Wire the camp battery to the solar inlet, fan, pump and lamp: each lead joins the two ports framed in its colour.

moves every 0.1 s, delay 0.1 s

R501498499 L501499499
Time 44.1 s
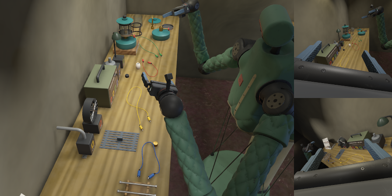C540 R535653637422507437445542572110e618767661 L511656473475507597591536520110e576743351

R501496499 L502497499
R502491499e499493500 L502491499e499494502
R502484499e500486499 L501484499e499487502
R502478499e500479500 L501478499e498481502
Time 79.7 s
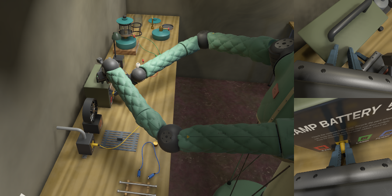C540 R450746553430571509512499599013e596681611 L439716545471581552588500548025e530692415

hold
R501497499500500500500
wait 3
R501498499
hold
hold
R501498499500500500500
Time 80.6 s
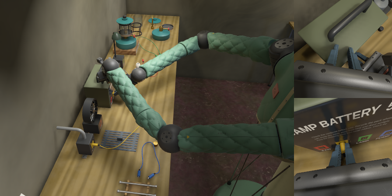C540 R450746553431571509512500599013e596681611 L439716545471581552588500548025e530692415

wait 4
R501498499500500500514
hold
hold
hold
R502498499 L502499499
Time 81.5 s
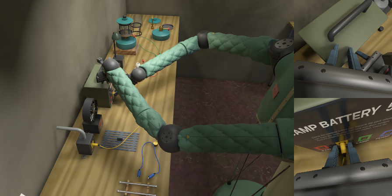C540 R450746553431572509512500599027e596681611 L439716545471581552588500548025e530692415

R511492498 L504490499
R522484498 L506479499
R531479506 L508467498
R535478515500501501500 L510461498
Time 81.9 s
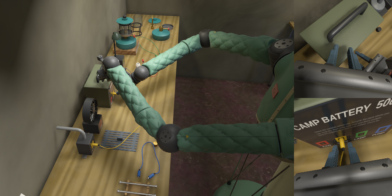C540 R457742553431572509512500599027e600680613 L440711545471581552588500548025e529690415

R533484530500503501500e530489518 L511466498
R528493543500505501500e530491516 L509477498
R524497549501506502500e531492515 L505488498
R524497549501507503500e530493513
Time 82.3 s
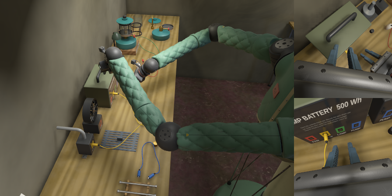C540 R470737568430570513518500598027e615674622 L444699545471581552588501548025e527686413

R525495549501507503500e530492512
R526495549501507503500e530491511
R526495549501508503500
R525495549501508503500
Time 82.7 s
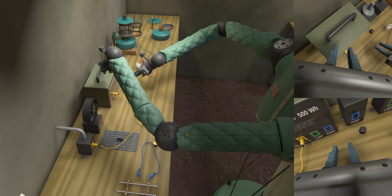C540 R481736591428567521528500596027e631669629 L444699545471581552588500548025e527686413

R525496549501507503500
R525496549501507503500
R526496549501508502500
R525495549501508502500
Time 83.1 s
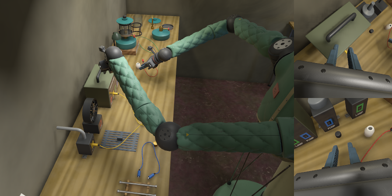C540 R491735613429563530539500592027e645664633 L444699545471581552588500548025e527686413

R525495549502507503500e518490503 L501498498
R526495549502507503500e518488503
R526495550502508503500
R525497549501507502500
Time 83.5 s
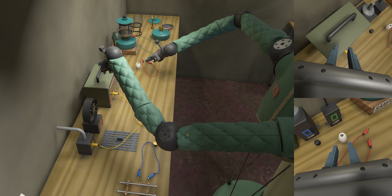C540 R502733635430560539549500587027e657657635 L444699544471581552588500548025e527686412

R521505546501506501500
R516515540501504501500
R508520526501502501500
R500520511
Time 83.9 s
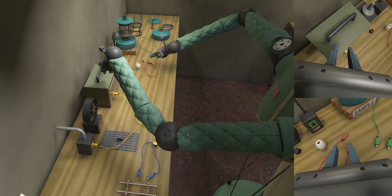C540 R510738655432558545556500583027e664655635 L444699544471581552588500548025e527686412

R498512502
hold
hold
hold
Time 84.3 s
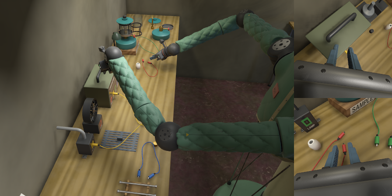C540 R510743657432557546556500583027e663657635 L444699545471581552588500548025e527686412

hold
hold
L501498499
L502496498
